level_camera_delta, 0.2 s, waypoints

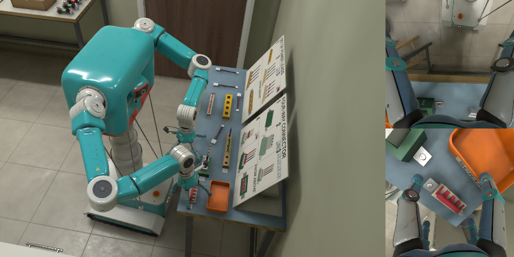R 28 1108 679, 18 98 -5, -18 -2 -98, 122, tips 0 -69 125, 73 0 123, 0 66 125, -73 0 123. L 4 1127 916, 1 100 -3, -59 3 81, 126, tips 0 105 99, 104 0 100, 0 -104 100, -104 0 100. Base. Camera 1136, 2 73 68, 100 -3 0

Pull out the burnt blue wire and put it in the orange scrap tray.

R501499500500500500505t500496499i500500500m500507498r500500500 L507499499500497500500t500500500i501500498m500488476r499500498 B500500500
